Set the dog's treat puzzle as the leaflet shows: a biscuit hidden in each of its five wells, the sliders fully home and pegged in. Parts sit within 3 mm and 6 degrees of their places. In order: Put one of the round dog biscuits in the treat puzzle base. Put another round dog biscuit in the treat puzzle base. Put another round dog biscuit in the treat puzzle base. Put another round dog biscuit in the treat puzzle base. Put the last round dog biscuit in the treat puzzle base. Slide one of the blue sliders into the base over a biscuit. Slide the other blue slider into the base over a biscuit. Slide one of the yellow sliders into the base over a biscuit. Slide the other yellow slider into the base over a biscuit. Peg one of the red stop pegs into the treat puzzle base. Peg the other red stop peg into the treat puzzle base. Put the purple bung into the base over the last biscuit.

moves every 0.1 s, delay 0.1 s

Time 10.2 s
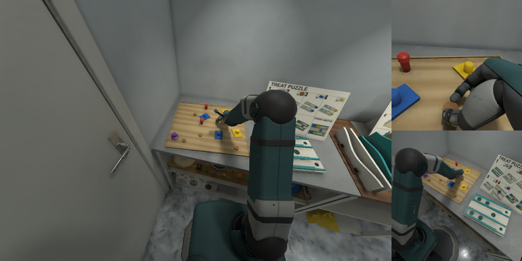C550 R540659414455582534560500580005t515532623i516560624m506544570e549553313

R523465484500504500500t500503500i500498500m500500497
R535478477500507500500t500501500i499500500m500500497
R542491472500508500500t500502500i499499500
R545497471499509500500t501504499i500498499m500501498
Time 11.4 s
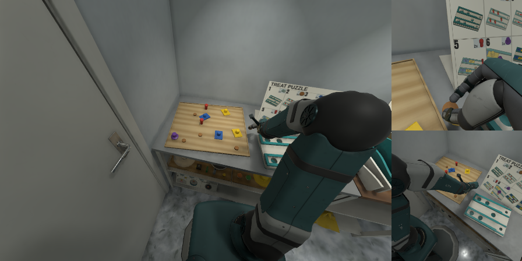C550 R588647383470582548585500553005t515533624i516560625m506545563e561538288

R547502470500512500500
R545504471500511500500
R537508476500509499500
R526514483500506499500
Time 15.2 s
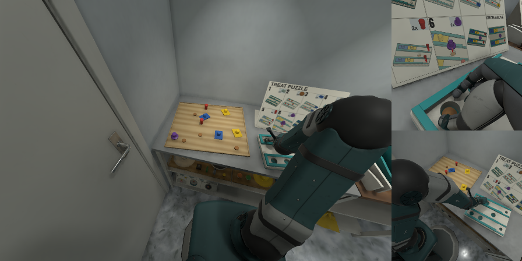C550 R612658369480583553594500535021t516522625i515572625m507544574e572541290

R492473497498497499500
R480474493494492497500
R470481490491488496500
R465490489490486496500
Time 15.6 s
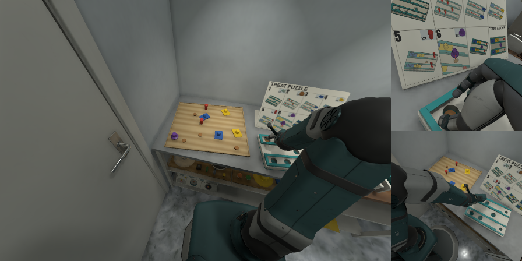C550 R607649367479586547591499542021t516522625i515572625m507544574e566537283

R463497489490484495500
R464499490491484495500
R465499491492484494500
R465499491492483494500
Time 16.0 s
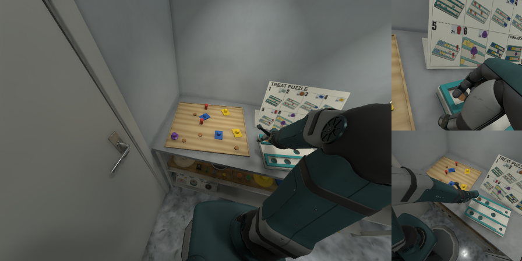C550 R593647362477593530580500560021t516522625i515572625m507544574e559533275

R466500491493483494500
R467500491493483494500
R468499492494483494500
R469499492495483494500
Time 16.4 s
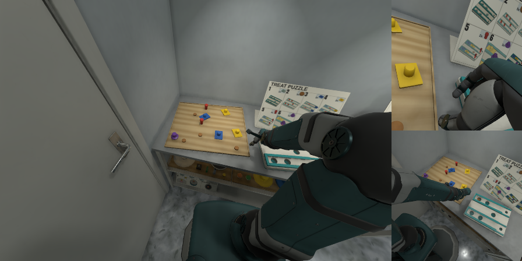C550 R580647357481597516562500578021t516522625i515572625m507544574e554532269

R470500492496483494500
R471500493496483494500
R474500494496485495500
R480499495498488496500
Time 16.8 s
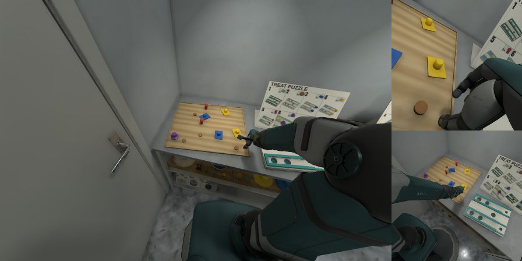C550 R569647353488599506542500591021t516522625i515572625m507544574e552531264

R486500497499492497500
hold
R497500500
hold
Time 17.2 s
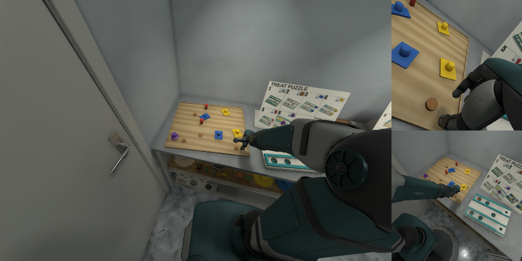C550 R565647351491600503533500594021t516522625i515572625m507544574e551531262

hold
hold
R510500504500502500500
R522500509499504499500
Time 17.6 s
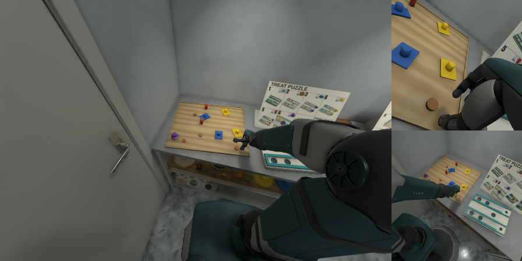C550 R565647351491600504533500594021t516522625i515572625m507544574e551531262

R533500513499505498500
R541500516499506498500
R546500517499506497500
R549500518499506497500
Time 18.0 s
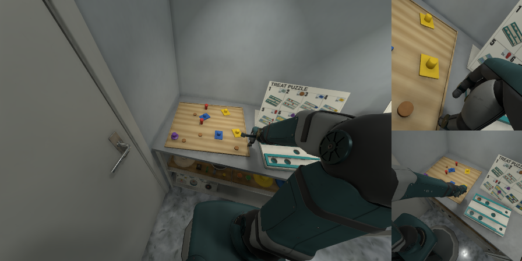C550 R578647357493600503541500591021t516522625i515572625m507544574e553532268

R549500517499505497500
R549500517499505497500
R548500516499504497500
R545500515499503497500
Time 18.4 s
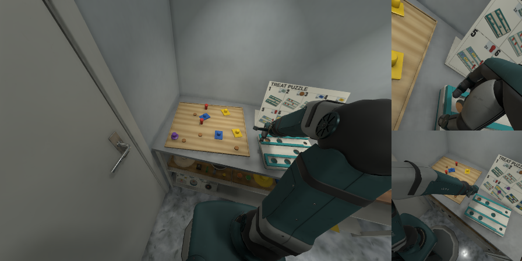C550 R597647365497600501547501588021t516522625i515572625m507544574e560534278

R536500511499502497500
R527500508500502498500
R515499504
R507499501
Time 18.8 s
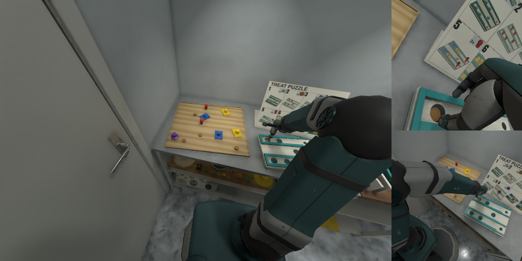C550 R611647370500600500550500587021t516522625i515572625m507544574e566538285

hold
hold
Ri500501500
Rt515506500i500508501m499499504
Rt539525493i502535496m498509530
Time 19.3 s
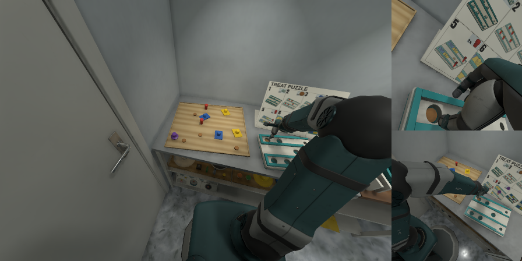C550 R611647370500600500550500587021t516522625i515572625m507544574e566538285

Rt551545478i505555485m496551551
Rt538561461i509557476m497596533
Rt505563454i509540475m500597502
Rt490542468i507519484
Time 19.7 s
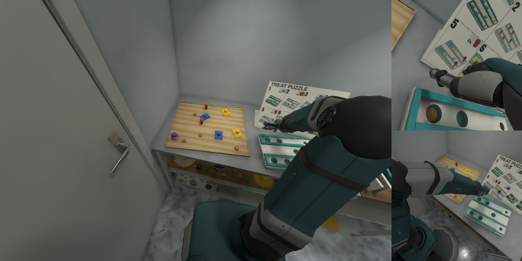C550 R611647370500600500550500587034t572571599i521630610m502609627e566538285

Rt488520485i503505495
Rt493502500i498489510m500502498
Rt496488509i491460526m499464517
Rt489473513i491427527m500414506
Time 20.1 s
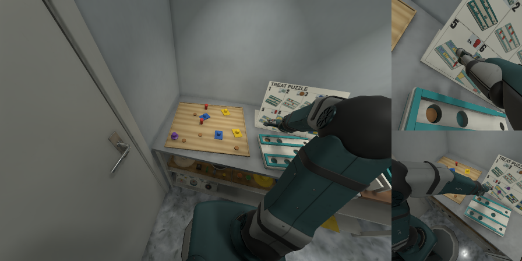C550 R611647370500600500550500587025t559601577i524636605m504646608e566538285

Rt479460509i495420514m502405472
Rt468454499i499446502m502433454
Rt474466493
Rt485481494i500494499
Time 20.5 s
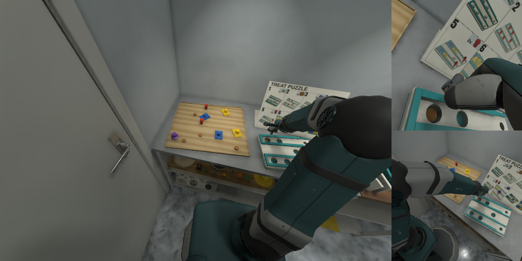C550 R611647370500600500550500587000t529552585i517553626m506545582e566538285

Rt493493496i500496499m500498493
R500502500t497497498i500495499m500499495
R500509500
R500516501
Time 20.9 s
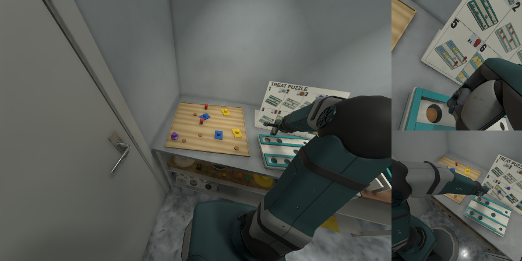C550 R611648370500600500550500587000t522545581i517549625m506543575e567538286

R500520501
R500521501
R500521501
R500520501
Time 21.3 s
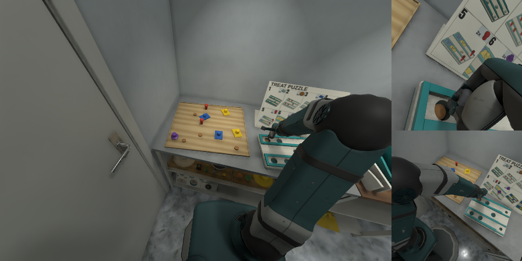C550 R611656370500600500550500587000t521544581i517548625m506543574e569540289

R500515500
R500509500
R500505500
R500505500
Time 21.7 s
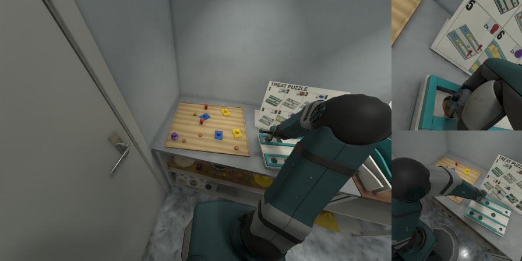C550 R611661371500600500550500587000t521544581i517547624m506543574e571543293

Ri500501500
hold
hold
R500504499
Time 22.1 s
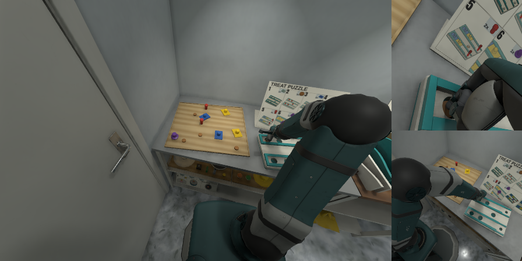C550 R611661371500600501550499587000t521544580i518546624m506543574e571543293

R501504499i500502501
R502503500i500502501
R502503500i499503501
R502504500i499505502
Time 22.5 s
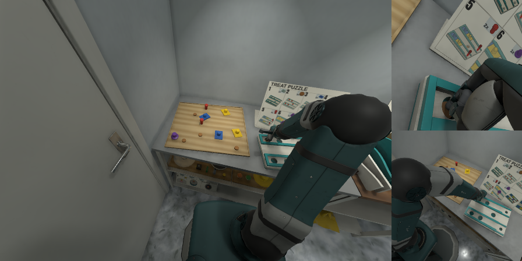C550 R612661371500600501550499587000t521544580i518544623m506543574e571543294

hold
R502503499i499506502
R501500499i498507502
R501496499i498509503
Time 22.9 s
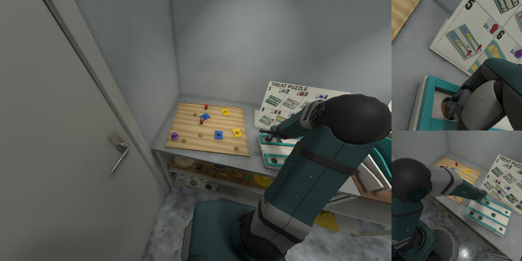C550 R612661371500600500550500586000t521544580i518544623m506543574e572543294

R500485498
R499473498i500502501
R497467497i501497499
R497469498i501496499
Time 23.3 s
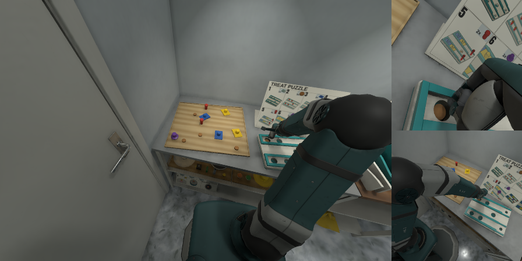C550 R612654371500600500550500587000t521544580i517552626m506543574e569541290

R498480499i500497499
hold
hold
hold
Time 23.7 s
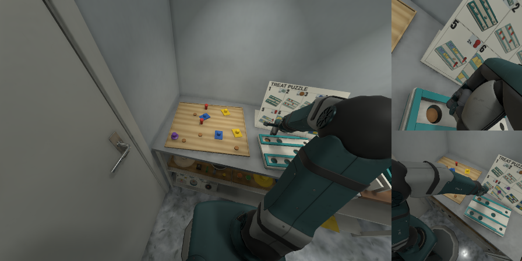C550 R611647370500600500550500587000t521544580i517548625m506543574e566538285

hold
Rt500500508i499508502
Rt498493527i498527504
Rt496470542i498546502
Rt494447535i498546498
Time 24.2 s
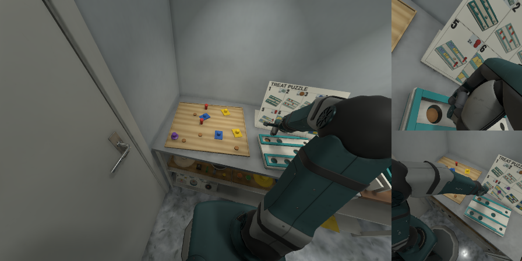C550 R611647370500600500550500587000t520542596i516563628m506543574e566538285

Rt496450518i500534495
Rt498470502
Rt500488497
hold
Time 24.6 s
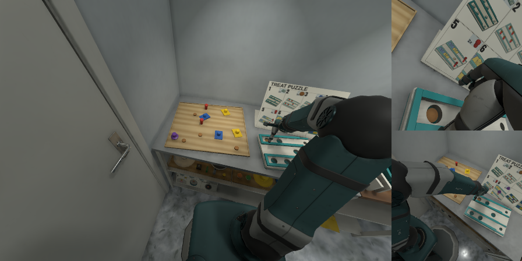C550 R611647370500600500550500587068t515491624i515605624m506543574e566538285

hold
hold
Rt500499500
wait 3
R490500496500499501500t500505502i500498501
R479500491t500518502i500489502
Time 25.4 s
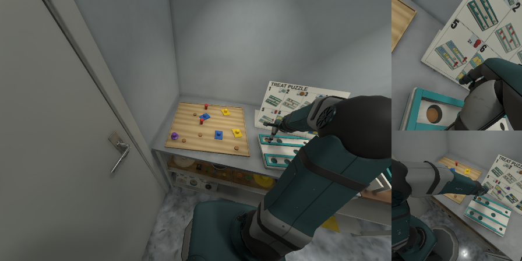C550 R611647370500600500550500587072t515487623i515606624m506543574e566538285

R467499487501498501500t500517501
R460499485501497502500i500486501
R455500483501496503500t500509499i500489499
R453500483501495503500t500514500i500490500
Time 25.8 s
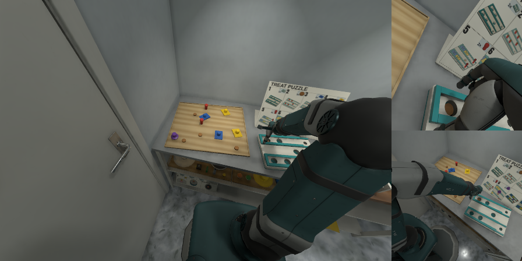C550 R599647365498600501547500588049t516504625i515594626m506543574e561535279

R451500483501495503500t500509500i500489500
R451500483501494503500t500506500i500488500
R453500483501494503500t500503500i500494500
R457500485501494503500i500495500
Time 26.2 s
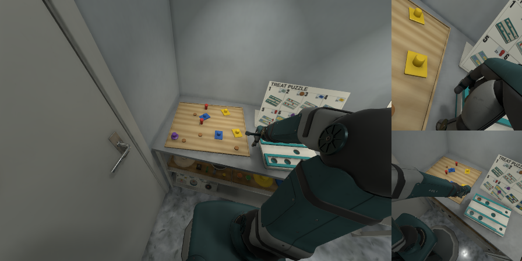C550 R580647357495600503541500591031t516515624i515579626m506543574e554532270

R464500488501495503500
R472500492500496502500t500499500i500499500
R483500496t500503499i500495499
Rt500502500i500499500
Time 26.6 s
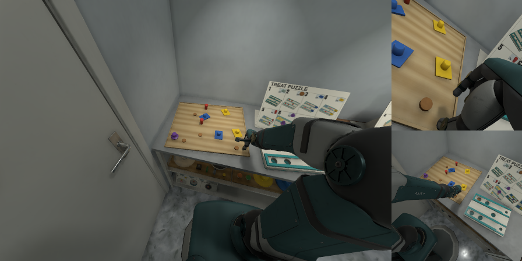C550 R566647352491600504534499594027t515517624i515575626m506543574e551531263

Rt500503500i500496500
R499500500500500500500t500499500i500501500
R499502501t499500500
R498510505500499500500
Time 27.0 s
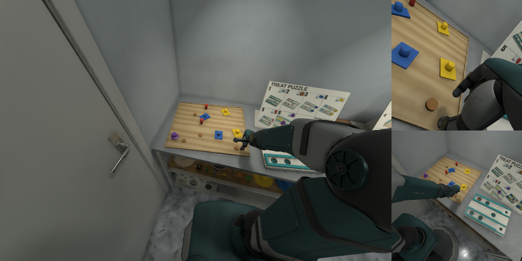C550 R565647351491600503534500594024t516519624i515573625m506543574e551531262

R497520511500498500500t500501500
R496529514500498500500
R495532514500498500500
R496529510
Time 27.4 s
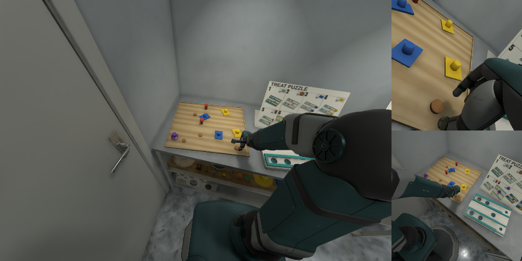C550 R563654355491600503532500595025t515519624i515574625m506543574e552532272

R497522505
R498512502
R499504500
R500501500500500500500
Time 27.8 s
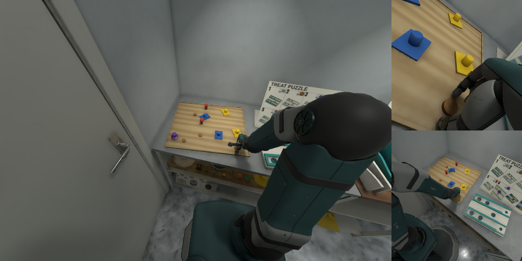C550 R562664358490599503530500595024t515519624i515574625m506543574e554536284

hold
Rt500504500i500496500
hold
Rt500504500i500496500
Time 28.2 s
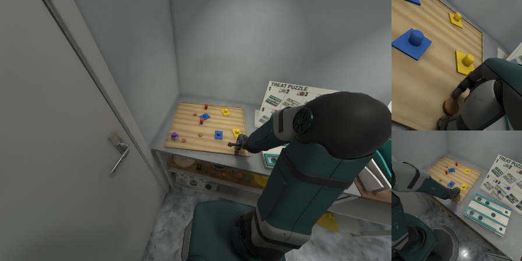C550 R562664358490599503530500595022t515521624i516573625m506543574e554536284

Rt500504500i500496500
Ri500496500
Rt500503500i500496500
Rt500503500i500496500
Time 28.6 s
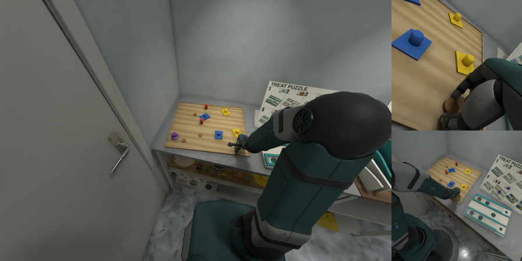C550 R562664358490599503530500595016t515525624i516568625m506543574e554536284

Rt500504500i500496500
Ri500496500
Rt499499500i499498500
Rt500503499i500497499
Rt500507498i500493498m500500497
R500498500t501510498i501492498
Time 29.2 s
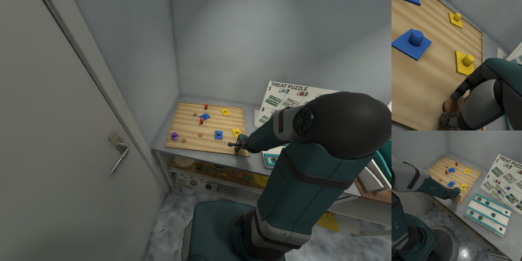C550 R562664358490599503530500595013t515526624i515565626m506543574e554536284

R500488500i501491498m501500497
R502476499t501509498m501500497
R508465495500502500500i501490497m500500497
R517461491500505500500t501510498m500500497
